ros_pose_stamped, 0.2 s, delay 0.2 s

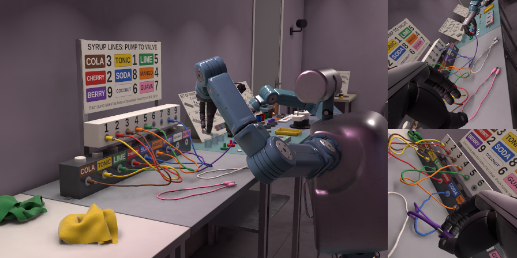R 565 -205 160, 27 9 -96, 79 55 27, 10, tips 16 33 124, 24 57 125, 7 57 125. L 421 371 289, 9 -18 -98, -58 79 -19, 25, tips 15 -27 124, 24 -67 126, 6 -67 125. Base. Camera -134 1569 520, 44 -88 -18, -89 -45 0
right_pose: {position: {x: 0.5650, y: -0.2049, z: 0.1596}, orientation: {x: 0.465, y: 0.874, z: 0.103, w: 0.098}}
right_gripper: {position: 0.0096}
right_thumb: {thumb_x: 0.0155, thumb_y: 0.0327, thumb_z: 0.1240}
right_index: {index_x: 0.0244, index_y: 0.0574, index_z: 0.1253}
right_middle: {middle_x: 0.0071, middle_y: 0.0572, middle_z: 0.1251}
left_pose: {position: {x: 0.4211, y: 0.3709, z: 0.2886}, orientation: {x: -0.307, y: 0.947, z: -0.098, w: 0.016}}
left_gripper: {position: 0.0251}
left_thumb: {thumb_x: 0.0151, thumb_y: -0.0266, thumb_z: 0.1245}
left_index: {index_x: 0.0235, index_y: -0.0667, index_z: 0.1256}
left_middle: {middle_x: 0.0062, middle_y: -0.0667, middle_z: 0.1253}
base: {forward: 0.0000, left: 0.0000, turn_left: 0.000}

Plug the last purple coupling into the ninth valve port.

right_pose: {position: {x: 0.5670, y: -0.2065, z: 0.1578}, orientation: {x: 0.465, y: 0.874, z: 0.103, w: 0.095}}
right_gripper: {position: 0.0000}
right_thumb: {thumb_x: 0.0177, thumb_y: 0.0599, thumb_z: 0.1129}
right_index: {index_x: 0.0214, index_y: 0.0439, index_z: 0.1196}
right_middle: {middle_x: 0.0055, middle_y: 0.0440, middle_z: 0.1185}
left_pose: {position: {x: 0.4235, y: 0.3692, z: 0.2880}, orientation: {x: -0.307, y: 0.947, z: -0.096, w: 0.015}}
left_gripper: {position: 0.0248}
left_thumb: {thumb_x: 0.0152, thumb_y: -0.0261, thumb_z: 0.1247}
left_index: {index_x: 0.0235, index_y: -0.0667, index_z: 0.1257}
left_middle: {middle_x: 0.0062, middle_y: -0.0662, middle_z: 0.1255}
base: {forward: 0.0688, left: -0.0420, turn_left: 0.003}
